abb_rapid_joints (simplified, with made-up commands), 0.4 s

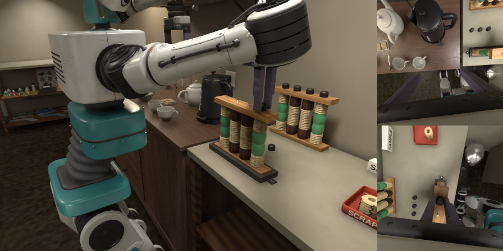R joints 122 63 -104 109 108 -99 141, 408 -310 224, 0 0 -100, -100 9 0, 26. L joints 127 35 -96 99 123 -100 66, 400 140 314, 0 0 -100, 0 -100 0, 128. Torso joints 347. Base. Camera -153 -771 443, 51 78 -37, 83 -56 -2
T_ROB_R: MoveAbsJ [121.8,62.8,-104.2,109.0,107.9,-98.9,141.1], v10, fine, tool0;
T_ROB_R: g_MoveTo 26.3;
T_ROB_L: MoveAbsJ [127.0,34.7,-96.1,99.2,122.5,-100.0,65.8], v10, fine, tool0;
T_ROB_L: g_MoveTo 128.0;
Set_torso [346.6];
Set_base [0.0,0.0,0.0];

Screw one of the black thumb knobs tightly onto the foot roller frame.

T_ROB_R: MoveAbsJ [122.5,62.8,-105.2,108.9,108.5,-98.4,156.5], v10, fine, tool0;
T_ROB_R: g_MoveTo 41.3;
T_ROB_L: MoveAbsJ [127.0,34.7,-96.1,99.3,122.5,-99.9,65.9], v10, fine, tool0;
Set_base [-0.2,0.0,0.0];
